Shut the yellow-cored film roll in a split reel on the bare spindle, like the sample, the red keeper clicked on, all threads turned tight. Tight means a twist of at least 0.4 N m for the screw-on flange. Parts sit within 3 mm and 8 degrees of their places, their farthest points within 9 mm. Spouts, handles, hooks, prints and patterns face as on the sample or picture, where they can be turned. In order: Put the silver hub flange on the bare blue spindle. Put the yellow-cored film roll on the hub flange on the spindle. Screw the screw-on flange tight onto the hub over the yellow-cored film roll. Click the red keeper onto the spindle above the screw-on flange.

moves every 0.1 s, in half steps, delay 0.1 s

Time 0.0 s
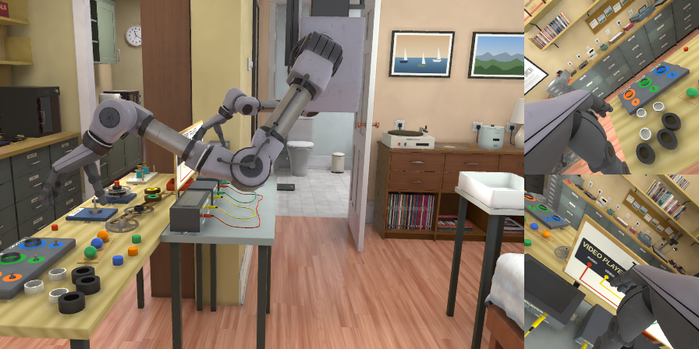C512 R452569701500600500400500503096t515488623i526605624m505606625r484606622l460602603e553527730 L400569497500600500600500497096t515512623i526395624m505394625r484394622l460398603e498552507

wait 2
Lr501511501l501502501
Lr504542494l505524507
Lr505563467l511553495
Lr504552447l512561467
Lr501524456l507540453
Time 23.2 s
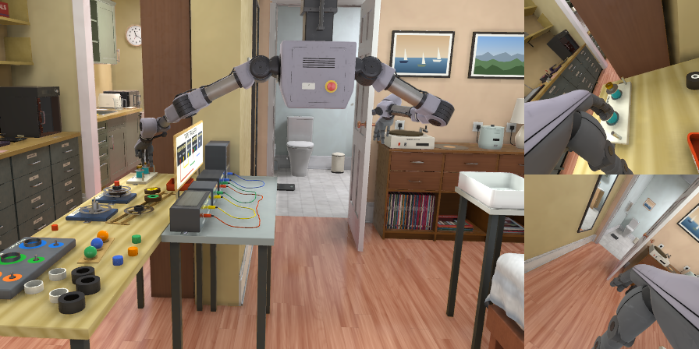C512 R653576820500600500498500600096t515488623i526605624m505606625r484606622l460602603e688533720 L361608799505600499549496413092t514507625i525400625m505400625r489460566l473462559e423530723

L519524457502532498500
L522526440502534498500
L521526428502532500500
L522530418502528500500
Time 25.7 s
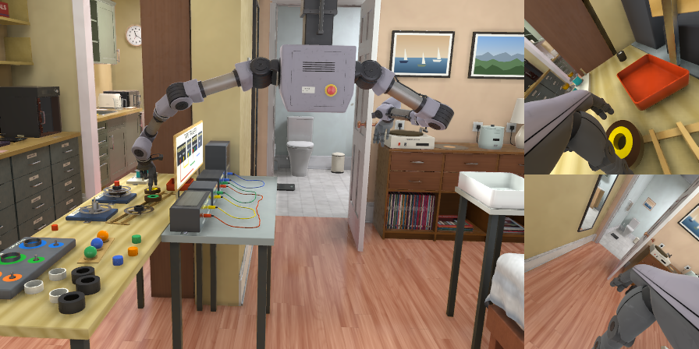C512 R653579820500600500498500600096t515488623i526605624m505606625r484606622l460602603e688536720 L374627763504600498509498400091t515506625i525401626m505400625r489460566l473462559e419520711

L504506494500514502500t500501500
L502512496498510502500t500496501i500503500m500502500r500500499l500500499
L502520498498506500500t500499500i500499500m500501500r500499500l500500501
L502524498500504500500t500495500i500503500m500504500
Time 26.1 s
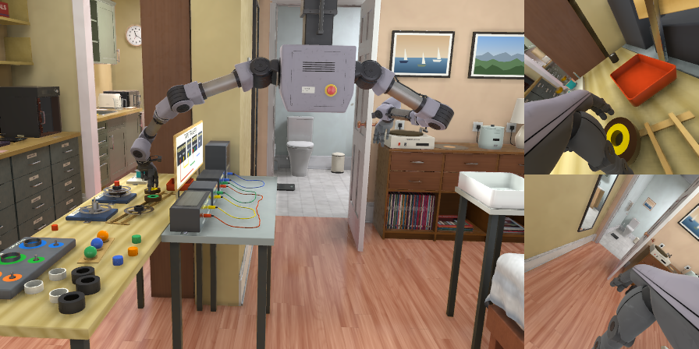C512 R653579820500600500498500600096t515488623i526605624m505606625r484606622l460602603e688536720 L375629762503600497500497400086t515504625i525403626m505402625r489460565l473462559e420523711

L502518498t500495499i499506500m500507500r500500501l500500501
Lt500491500i499509500m500510500
Lt500491500i499510500m500511500
Lt500500499i500499500m500501500
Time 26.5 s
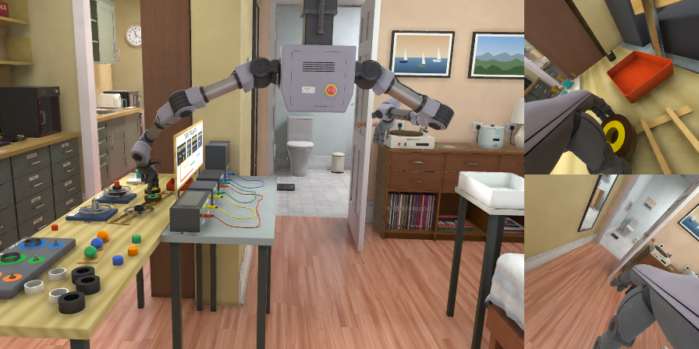C512 R653579820500600500498500600096t515488623i526605624m505606625r484606622l460602603e688536720 L375632762503600497498498400071t515497625i524410626m505410625r489460566l473462560e422528711

Lt500495500i500501500m500501500r500500499l500500498
Lt500488500i500502500m500503499r500500497
Lt501486500i500505500m500506499l500500497
Lt501486500i499508500m500509499r500500497
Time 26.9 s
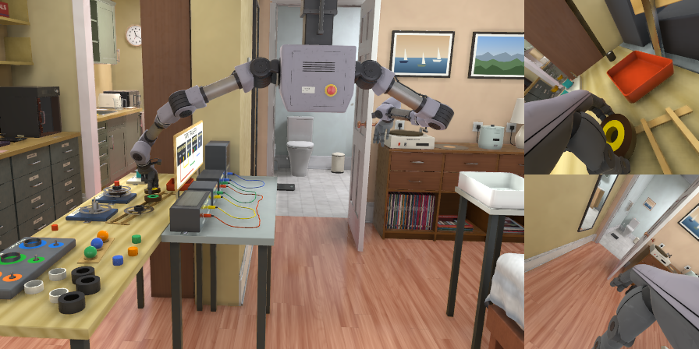C512 R653579820500600500498500600096t515488623i526605624m505606625r484606622l460602603e688536720 L375632762503600497498497400068t515494625i524410626m505411625r489460564l473462558e422528711

L500498502r500500497l500500498
L499486508500502500500l500500498
L495470520500504500500t501486499r500500497l500500498
L493454541500508500500r500499497l500500498
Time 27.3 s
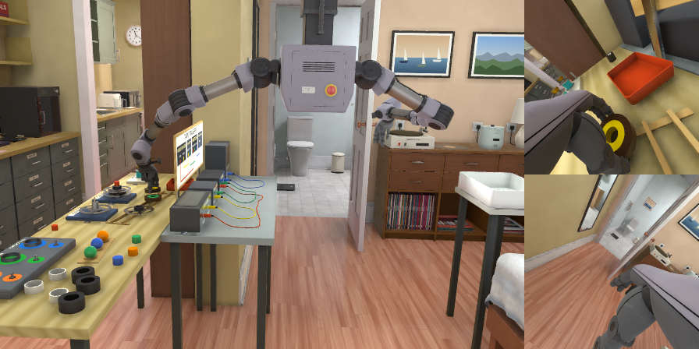C512 R653579820500600500498500600096t515488623i526605624m505606625r484606622l460602603e688536720 L375630763503600497497497400067t515494625i524411626m505412625r489460561l473462555e421527711

L494446563500510500500
L495442577500512500500r500499497l500499498
L496442586502512500500
L498444590502510502500
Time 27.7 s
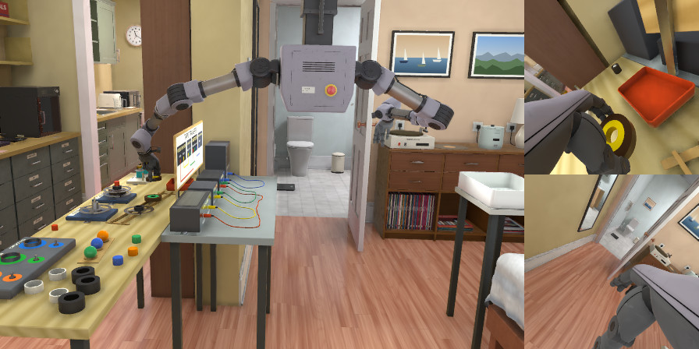C512 R653579820500600500498500600096t515488623i526605624m505606625r484606622l460602603e688536720 L374619777502600497490497401067t515494624i524411626m505412625r488459557l473462553e418521716

L502444592502508502500r500499499l500499498
L504444592502506502500
L508444590500506502500
L510442590
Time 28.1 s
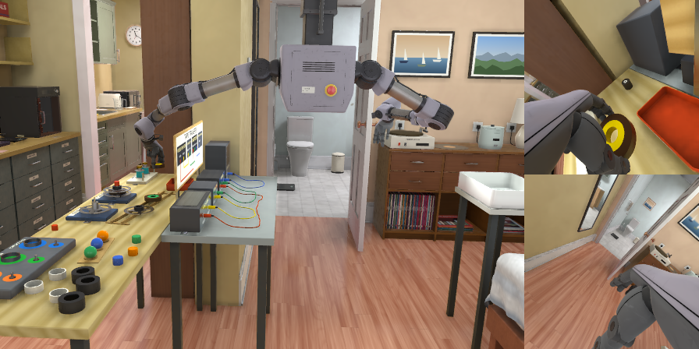C512 R653579820500600500498500600096t515488623i526605624m505606625r484606622l460602603e688536720 L374607796501600498484498401067t515494624i524411626m505412625r488458556l472461551e419522722

L514442589
L516442585502500502500
L518438583
L520434581502498502500
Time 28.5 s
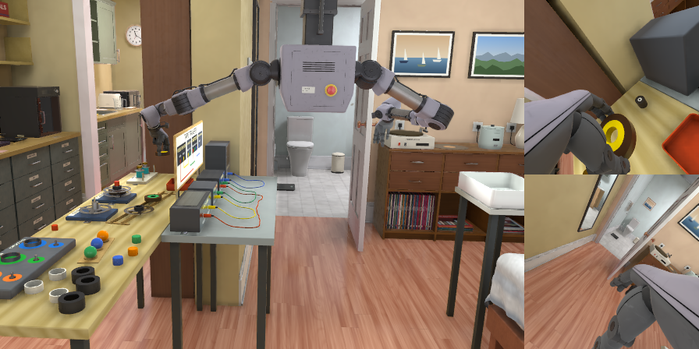C512 R653579820500600500498500600096t515488623i526605624m505606625r484606622l460602603e688536720 L377594814500600498483498401067t515494624i524411626m505412625r488458556l472461551e421527730

L521430579
L523426575502498502500
L523426571502496502500
L523426565
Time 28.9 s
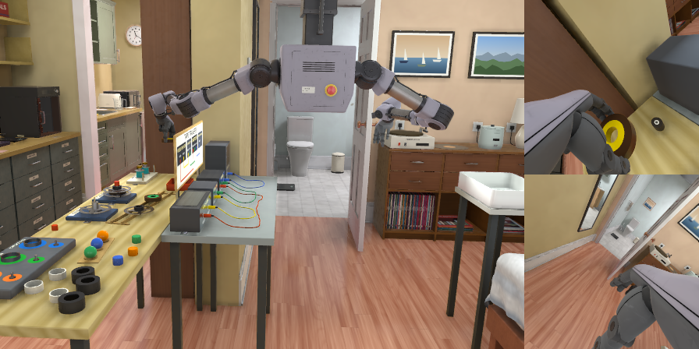C512 R653579820500600500498500600096t515488623i526605624m505606625r484606622l460602603e688537720 L382579831499600499485499401067t515494624i524411626m505412625r488458556l472461551e424531741

L522428557500498502500
L517442539
L512460523
L505480512
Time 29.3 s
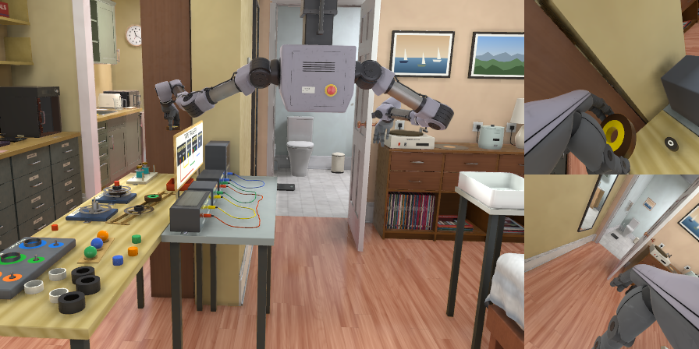C512 R653579820500600500498500600096t515488623i526605624m505606625r484606622l460602603e688536720 L386566841498600499486499401067t515494624i524411626m505412625r488458556l472461551e428531752

hold
L500500500
hold
B499500501
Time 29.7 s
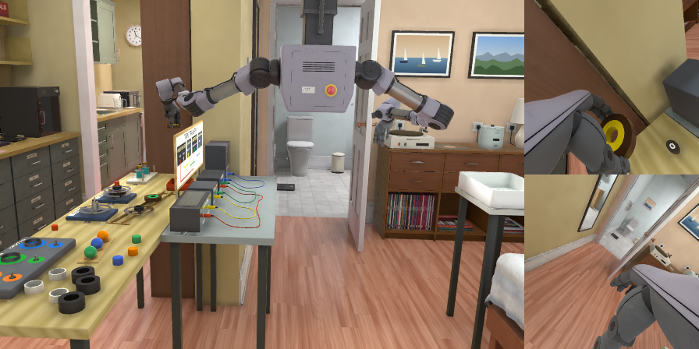C512 R653579820500600500498500600096t515488623i526605624m505606625r484606622l460602603e688536720 L386564842498600499486499401067t515494624i524411626m505412625r488458556l472461551e428530754

B494502505
B485505512
B474508521
B464511530
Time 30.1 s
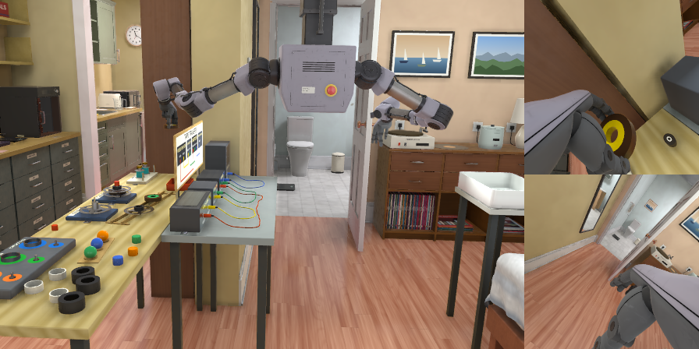C512 R650579819500600500495500600096t515488623i526605624m505606625r484606622l460602603e687536720 L382564834498600499488499401067t515494624i524411626m505412625r488458556l472461551e427530750

B453510539
B446508544
B439508550
B435511553
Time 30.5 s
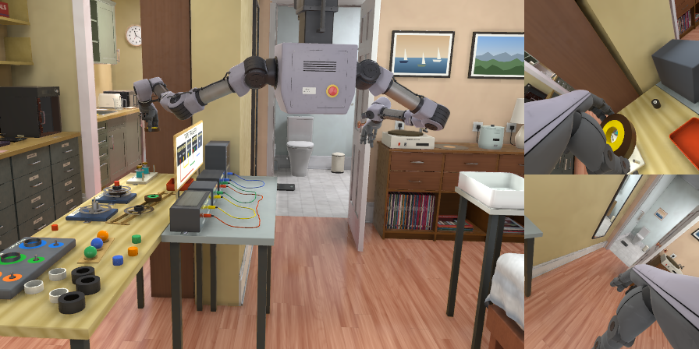C512 R634579808500600500484500599096t515488623i526605624m505606625r484606622l460602603e682536715 L366564792498600499500499400067t515494624i524411626m505412625r488458556l472461551e421530717

B434514554
B434517555
B436518553
B439517550
